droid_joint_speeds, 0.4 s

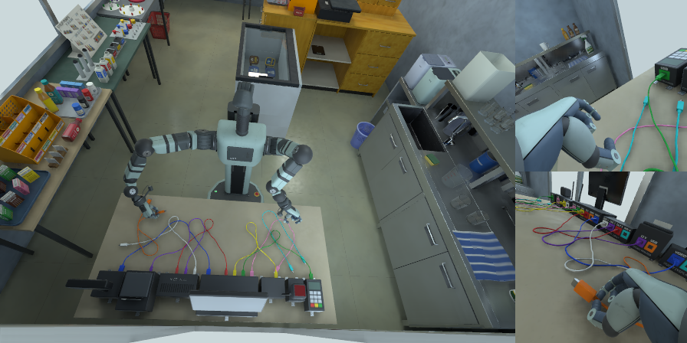R joints 123 58 -25 80 -49 -36 -42, 401 -443 10, -17 47 -87, 95 32 -1, 0, tips 15 30 91, 16 43 92, 5 37 55, -8 34 50. L joints 140 16 24 128 66 7 98, 456 313 134, 42 0 -91, 0 -100 0, 22, tips 14 -16 90, 14 -63 91, 6 -36 62, -8 -34 56. Torso joints 690. Base. Camera 934 -9 1336, -55 9 -83, -2 99 12

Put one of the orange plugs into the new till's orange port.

[0.06, -0.70, -0.21, 0.35, 0.42, -0.08, 0.40, 1.00, -0.001, -0.001, 0.001, 0.000, 0.000, 0.000, 0.000, 0.003, -0.004, 0.000, 0.003, -0.002, 0.00, 0.00, 0.00, 0.00, 0.00, 0.00, 0.00, 0.72, 0.000, 0.000, 0.000, 0.000, 0.000, 0.000, 0.000, 0.000, 0.000, 0.000, 0.000, 0.000, 0.000, 0.000, 0.000, 0.000]
